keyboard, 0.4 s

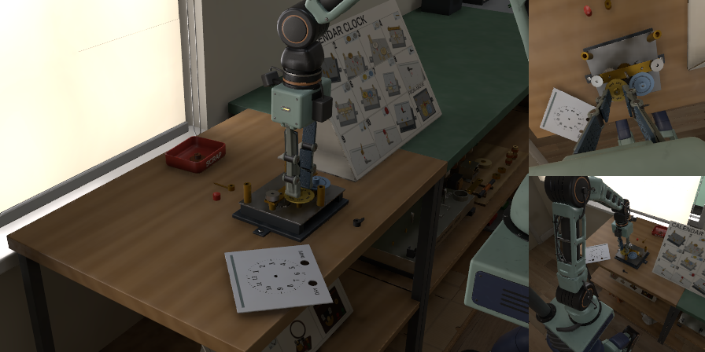R 59 585 1101, 0 100 1, 58 0 82, 28. Base. Camera 671, 0 46 89, 100 0 0

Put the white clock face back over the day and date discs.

> d4 r45 s15 i2 q1 x4
